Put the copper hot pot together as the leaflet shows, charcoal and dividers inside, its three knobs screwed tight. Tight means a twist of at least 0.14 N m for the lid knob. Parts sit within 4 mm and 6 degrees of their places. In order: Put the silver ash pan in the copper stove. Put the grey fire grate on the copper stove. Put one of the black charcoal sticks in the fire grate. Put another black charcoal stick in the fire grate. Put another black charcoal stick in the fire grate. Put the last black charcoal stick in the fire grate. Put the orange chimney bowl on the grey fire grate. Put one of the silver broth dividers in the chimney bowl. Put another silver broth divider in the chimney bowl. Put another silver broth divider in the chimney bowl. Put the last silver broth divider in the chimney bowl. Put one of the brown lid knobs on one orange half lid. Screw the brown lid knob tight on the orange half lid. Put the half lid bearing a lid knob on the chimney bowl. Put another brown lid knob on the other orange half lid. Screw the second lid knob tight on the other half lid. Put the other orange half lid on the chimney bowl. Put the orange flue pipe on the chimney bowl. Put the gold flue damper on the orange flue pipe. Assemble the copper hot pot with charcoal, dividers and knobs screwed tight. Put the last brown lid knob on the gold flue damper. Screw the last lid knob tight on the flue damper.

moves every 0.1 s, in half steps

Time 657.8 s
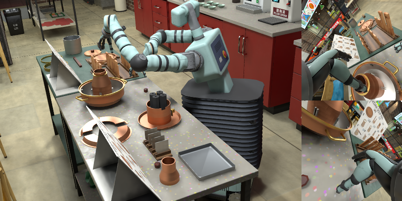C526 R464714783500600500405500532081t513489603i518589604m504590605e507672848 L426658748501600501564500424081t513511603i518411604m503410606e475655680

B493507500
B483516499
B476522499
B477522499
B485515500
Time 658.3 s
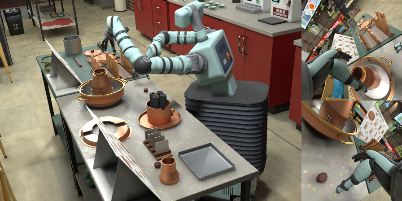C526 R470713771500600500405500532081t513489603i518589604m504590605e512672836 L432657736500600501564501423081t513511603i518411604m503410606e480655668

hold
hold
hold
hold
hold
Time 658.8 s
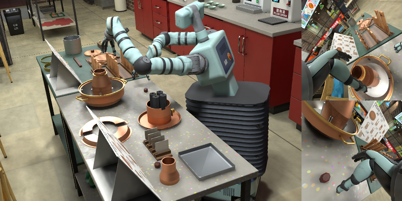C526 R470715771500600499405501533081t513489603i518589604m504590605e513672835 L431658736501600500564499423081t513511603i518411604m503410606e480655667

hold
hold
hold
hold
hold
